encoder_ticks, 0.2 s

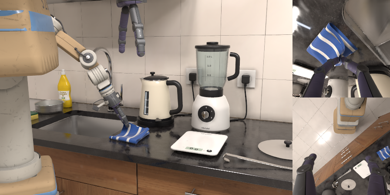R joints 124 5 -99 115 -69 28 112, 283 -70 1247, 0 0 -100, 0 100 0, 126, tips 0 -74 146, 0 74 147. L joints 38 62 -78 82 -23 -16 4, 411 441 912, 45 -8 -89, 1 100 -9, 0, tips 0 6 147, 0 -10 148. Torso joints 719. Camera 69 -765 1280, 33 92 -20, 94 -34 -2
3462,2108,920,3358,1260,2369,3326,126,0,-74,146,0,74,147,2477,2753,1165,2986,1786,1867,2093,0,0,6,147,0,-10,148,719

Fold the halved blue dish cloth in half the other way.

3462,2109,920,3358,1260,2369,3325,126,0,-74,146,0,74,147,2461,2751,1169,2964,1810,1885,2101,0,0,-21,131,0,29,123,719
